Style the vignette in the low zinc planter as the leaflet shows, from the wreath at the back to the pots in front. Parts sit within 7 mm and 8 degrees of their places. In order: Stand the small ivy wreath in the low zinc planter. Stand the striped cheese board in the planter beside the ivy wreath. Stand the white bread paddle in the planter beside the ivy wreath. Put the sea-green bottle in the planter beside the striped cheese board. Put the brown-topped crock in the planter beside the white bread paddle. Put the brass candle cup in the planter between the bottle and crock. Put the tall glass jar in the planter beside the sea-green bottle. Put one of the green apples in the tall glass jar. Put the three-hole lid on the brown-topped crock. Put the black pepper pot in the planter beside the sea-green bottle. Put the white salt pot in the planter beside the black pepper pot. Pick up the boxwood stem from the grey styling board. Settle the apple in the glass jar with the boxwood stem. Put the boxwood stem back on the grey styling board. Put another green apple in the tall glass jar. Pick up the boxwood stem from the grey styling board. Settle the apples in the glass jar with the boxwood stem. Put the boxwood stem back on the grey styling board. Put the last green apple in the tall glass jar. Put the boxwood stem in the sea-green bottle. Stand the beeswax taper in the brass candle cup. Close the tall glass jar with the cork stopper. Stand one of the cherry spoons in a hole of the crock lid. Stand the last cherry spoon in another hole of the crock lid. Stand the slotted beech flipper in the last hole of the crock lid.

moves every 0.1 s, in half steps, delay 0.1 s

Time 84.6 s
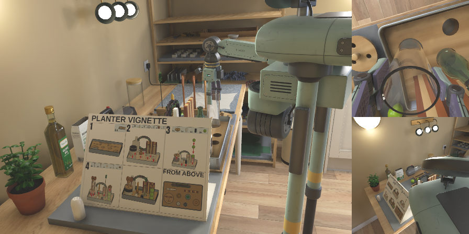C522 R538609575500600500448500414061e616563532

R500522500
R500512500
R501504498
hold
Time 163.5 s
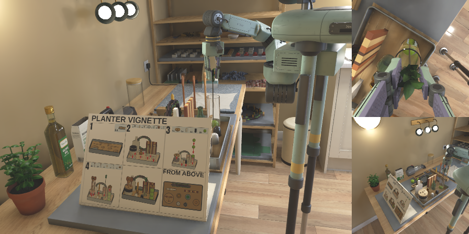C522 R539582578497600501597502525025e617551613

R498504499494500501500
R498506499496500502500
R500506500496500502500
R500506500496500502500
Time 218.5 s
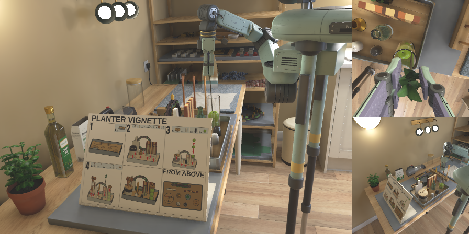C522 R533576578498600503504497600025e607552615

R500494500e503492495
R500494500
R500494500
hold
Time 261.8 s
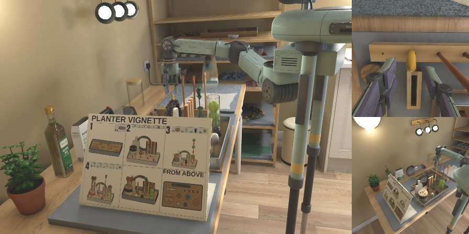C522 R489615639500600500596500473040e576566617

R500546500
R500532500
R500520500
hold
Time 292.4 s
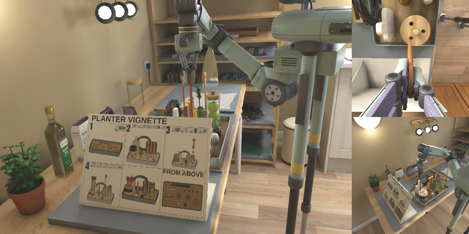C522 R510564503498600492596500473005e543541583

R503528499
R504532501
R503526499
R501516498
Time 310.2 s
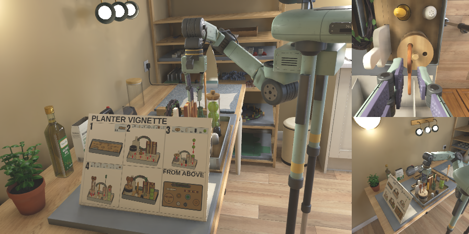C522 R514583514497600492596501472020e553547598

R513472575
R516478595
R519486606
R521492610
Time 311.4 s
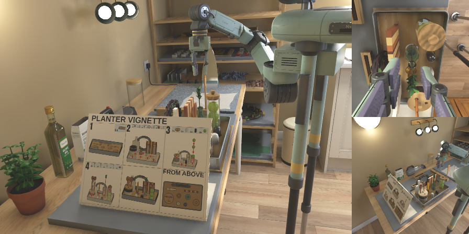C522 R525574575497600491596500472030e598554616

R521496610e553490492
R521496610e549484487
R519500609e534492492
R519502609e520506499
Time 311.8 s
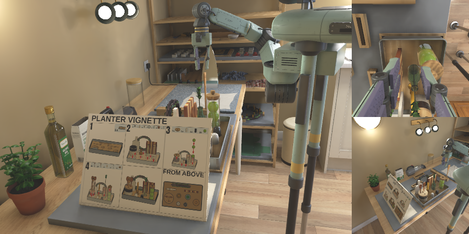C522 R529573598497600491596500472030e611553615

R518508600501498498500e516502498
R515514589e517490492
R511520570e512496496
R506526549
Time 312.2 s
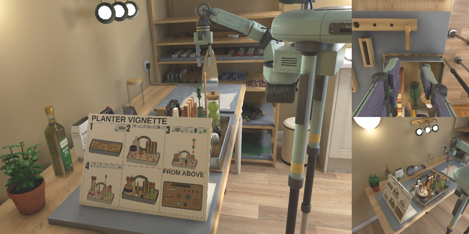C522 R533575619498600490596499473030e615552614

R501526527
R501520510
R501510503502500501500
R500504500
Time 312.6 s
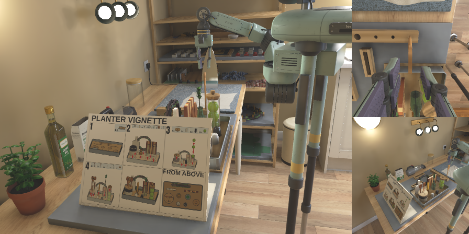C522 R533580627498600491596499473030e616555615

hold
hold
hold
R498510499
R498522499
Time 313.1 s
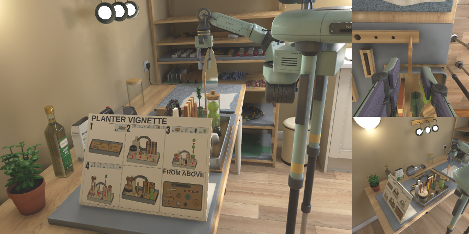C522 R533580627498600491596500473030e616555615

R498540499500502500500
R500552500
R500554500
R501548498
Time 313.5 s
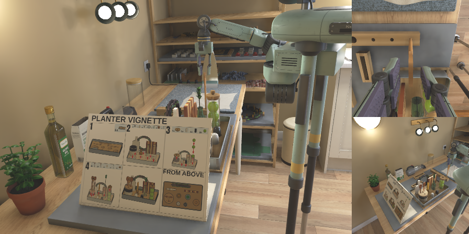C522 R533589626498600492596500472030e618559616

R500536500
R500522500
R500510500
hold
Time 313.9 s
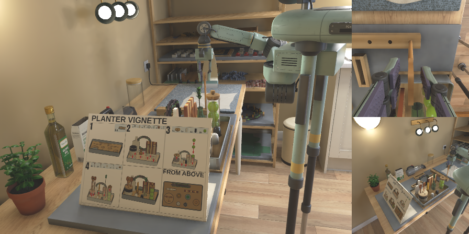C522 R533596626498600491596500472030e619563617

R500500500
R500500500500500500470
hold
hold
hold
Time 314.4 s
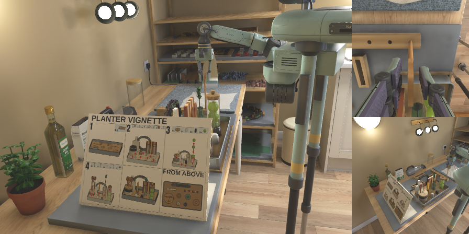C522 R533596626497600491596500472021e620563617

hold
hold
hold
hold
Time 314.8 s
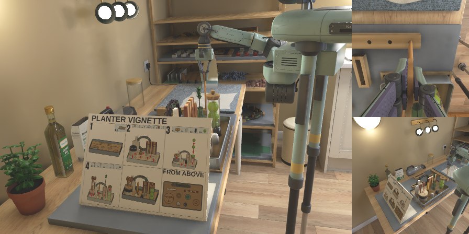C522 R533596626497600491596500472005e620563617

hold
hold
hold
hold
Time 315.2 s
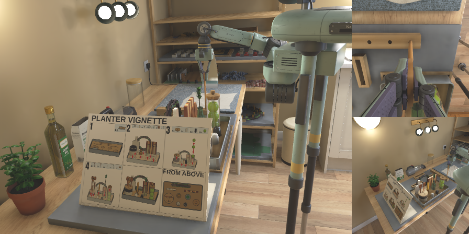C522 R533596626498600491596500472005e620563617

R500488500
R500476500
R500460500
R500450500
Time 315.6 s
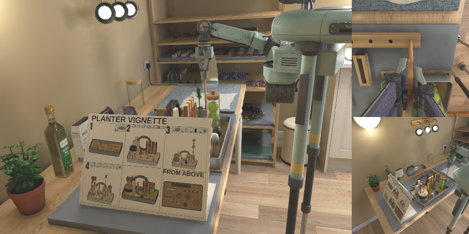C522 R533593626497600492596500472005e619562617

R501444498
R501442496
R505440484
R514442468
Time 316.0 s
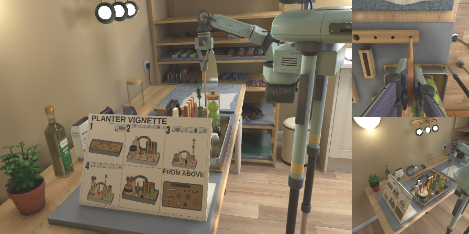C522 R533581626497600491596500472005e617556616

R525450444
R531462424e533472479
R536478409e542478477
R540490399e545488479
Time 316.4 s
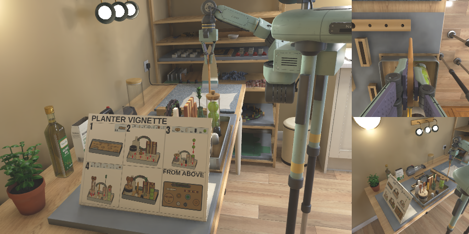C522 R539571613497600492596501472005e621550612

R543502399e542500484
R542506396e534508492
R538508396e528504490
R533508395e516502494
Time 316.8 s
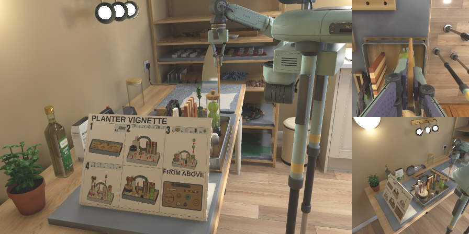C522 R548571591497600493596501472005e630549608

R525504390e502500501
R516500388e481496507
R502496388e458486508
R485490392e431480514
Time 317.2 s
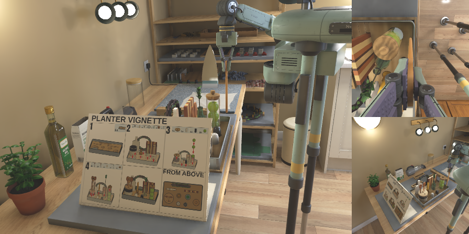C522 R553572568497600493596501472005e630548608

R468480400e418460504
R453474404e405452495
R442472406e381462496
R439474407e361478497
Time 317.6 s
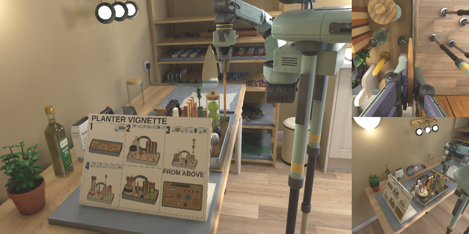C522 R546567547498600492596500472005e614540608

R441476408e353486487
R442476406e352492474
R441478404e351496461
R445480406e359502452
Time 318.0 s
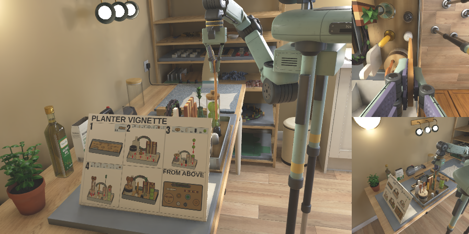C522 R534562528498600492596500472005e584536604

R451484415e374508448
R459490428499500502500e394514449
R468496440e413516454
R473500454e434516461
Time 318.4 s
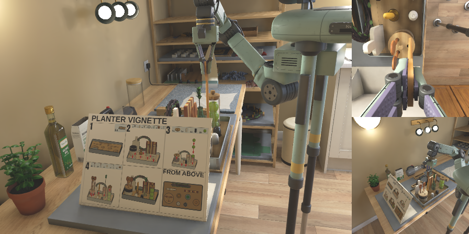C522 R525559511498600492596500473005e558537593

R483504472e462510477
R491506485e483504489
R497506493
hold
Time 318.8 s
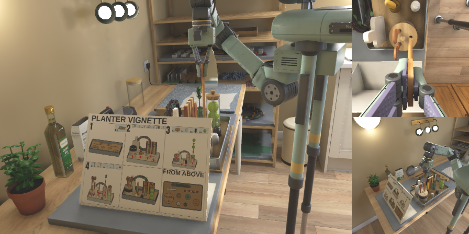C522 R521560505498600492596500472005e548539588

hold
hold
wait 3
R500508500
R501518498
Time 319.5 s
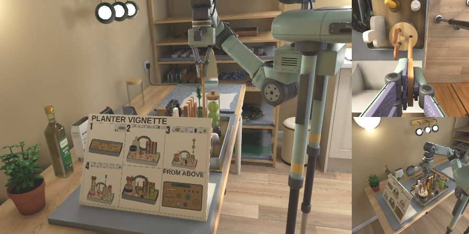C522 R521560505498600492596500472005e548539588

R501526498
R503528499
R503524499
R503516499
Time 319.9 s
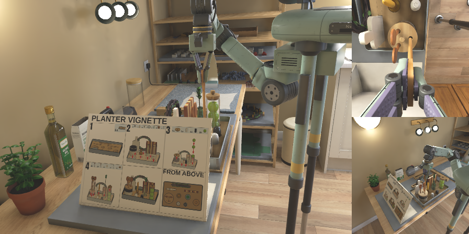C522 R522566505497600492596500473005e548541589

R500508500
hold
hold
hold
R500508500
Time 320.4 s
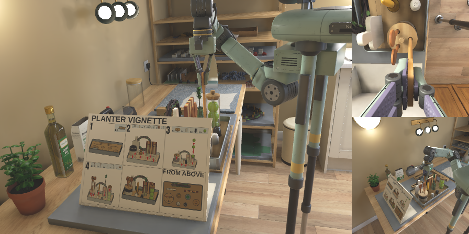C522 R522567505498600492596500472005e548542590

R500520500
R500538500
R500554500
R500566500
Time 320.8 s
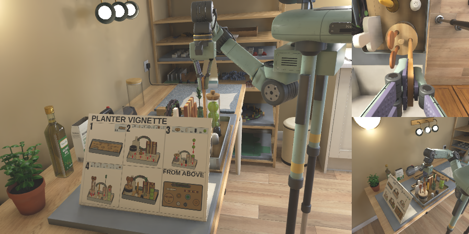C522 R522573505498600492596500473005e548543591

R499568502
R499564502
R500556500
R500542500
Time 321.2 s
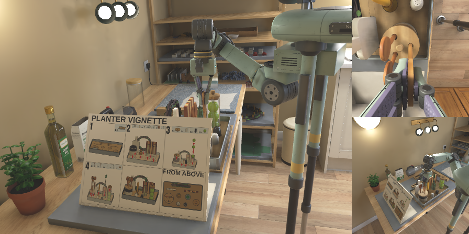C522 R522587505498600492596500473005e547549594

R500532500
R500522500
R500514500
R500506500
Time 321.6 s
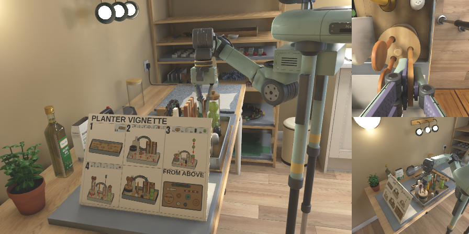C522 R522593505498600492596500473005e546552596

R500502500
hold
hold
R500502500500500500514
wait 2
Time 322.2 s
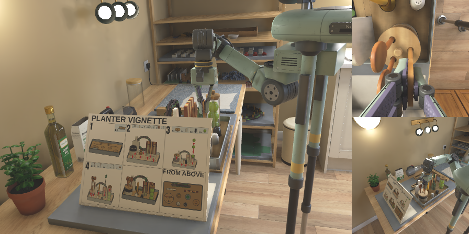C522 R522594505498600492596500473005e546552596

hold
hold
hold
hold
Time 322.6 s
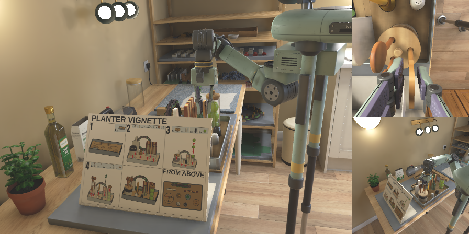C522 R522594505498600492596500473020e546553596

hold
hold
hold
hold
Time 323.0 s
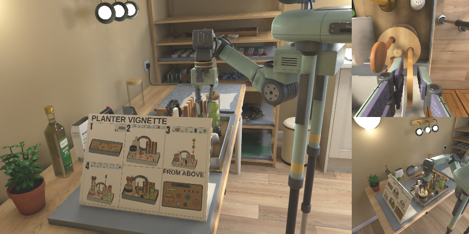C522 R522594505498600492596500473020e546553596

R500488500
R500474500
R500454500
R500436500
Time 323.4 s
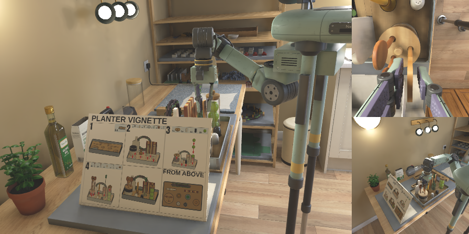C522 R522591505497600491596500472020e546552595

R500424500
R501422498
R501432498
R500444500
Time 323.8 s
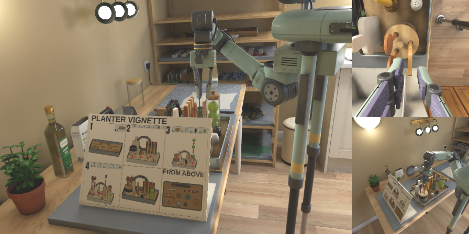C522 R522577505497600491596500472020e548545592

R500462500
R500478500
R500490500
hold
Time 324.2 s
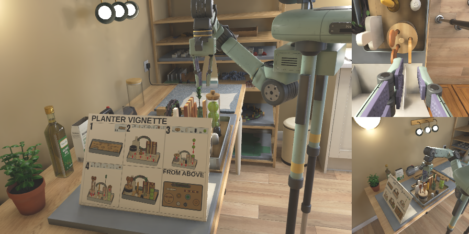C522 R522568505497600492596500473020e548542590

hold
hold
hold
hold
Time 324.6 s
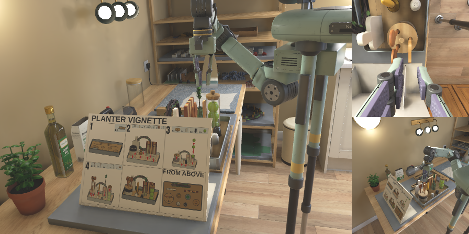C522 R522567505497600492596500473020e548541590

hold
hold
hold
hold
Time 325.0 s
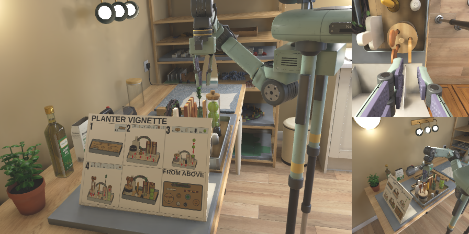C522 R522567505497600492596500472020e548541590

done
